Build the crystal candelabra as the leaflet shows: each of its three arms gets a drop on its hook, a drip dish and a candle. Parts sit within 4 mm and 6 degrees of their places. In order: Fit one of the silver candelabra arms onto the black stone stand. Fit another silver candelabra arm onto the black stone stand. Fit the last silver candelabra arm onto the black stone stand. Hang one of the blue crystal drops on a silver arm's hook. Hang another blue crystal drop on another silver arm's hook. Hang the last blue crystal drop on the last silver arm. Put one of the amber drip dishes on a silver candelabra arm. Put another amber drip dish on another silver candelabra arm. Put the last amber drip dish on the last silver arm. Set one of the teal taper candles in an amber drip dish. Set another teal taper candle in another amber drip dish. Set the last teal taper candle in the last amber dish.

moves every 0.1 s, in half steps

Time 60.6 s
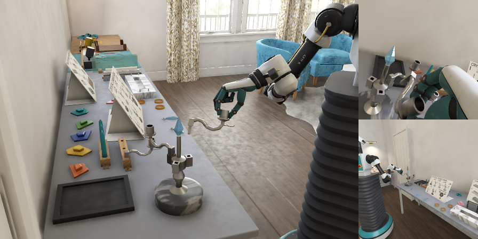C524 R539602493468593480406470515019t514529624i525565625m506562625r490543556l478542551e605605564

R515496487527476494500
R527488490527474492500
R529484488527472492500
R519492483527474492500
R490506471527474494500
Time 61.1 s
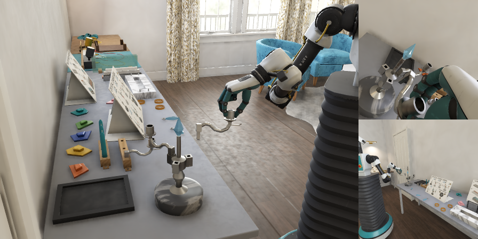C524 R543602491477597496404476488019t514529624i525565625m506563625r490543556l478542551e605607556

R465522461525476494500
R451532460520480495500
R454534469514486495500
R471520482508492499500
R490504493t504521493i496482493
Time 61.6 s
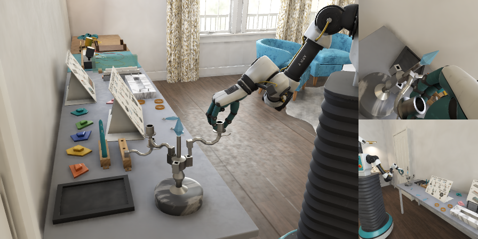C524 R533609484481598507405483472020t514529624i525565625m506563625r490543556l478542551e600606548

hold
hold
hold
hold
R502500498508498503500
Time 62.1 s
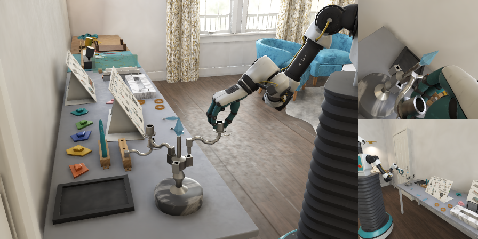C524 R534609485480598507405483472020t515529624i523565625m506562625r490543556l478542551e600606548

R504502496516494505500
R504504496
R504504496506498502500
R502506500
R502506500
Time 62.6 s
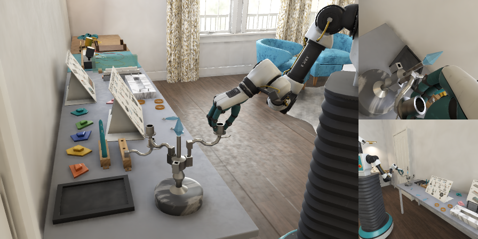C524 R534611484478597513406483469020t515529624i523565625m506562625r490543556l478542551e603608545

R502506500
R502504498
R502504498
R502502498
R502504500
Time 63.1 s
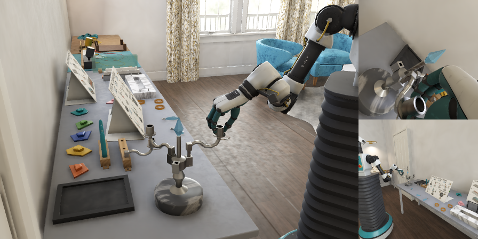C524 R534612484478597513406483469020t515529624i523565625m506562625r490543556l478542551e604608545

R502504500
R502502500
R502498498
hold
hold
hold
